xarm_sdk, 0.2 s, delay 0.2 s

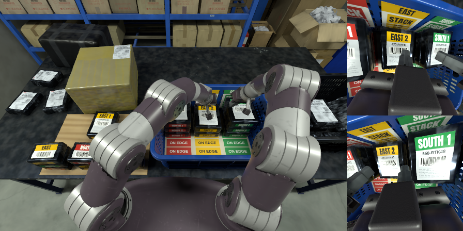R 548 -308 237, 31 18 -93, 7 -98 -16, 0. L 552 -187 231, 42 -32 -85, -15 -95 28, 0. Base. Head 0 55. Camera 16 -1 898, 57 0 -82, 0 -100 0
right.set_servo_cartesian([547.9, -307.8, 237.0, -170.1, -18.5, 0.8])
right.set_gripper_position(0)
left.set_servo_cartesian([552.1, -186.6, 231.0, 161.4, -26.8, -0.6])
left.set_gripper_position(0)
base.move(0.0, 0.0, 0.0)
head.move(0.1, 55.2)

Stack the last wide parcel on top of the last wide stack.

right.set_servo_cartesian([544.6, -216.2, 251.4, -169.8, -16.5, 0.5])
left.set_servo_cartesian([548.6, -81.7, 247.9, 163.2, -25.5, -0.9])
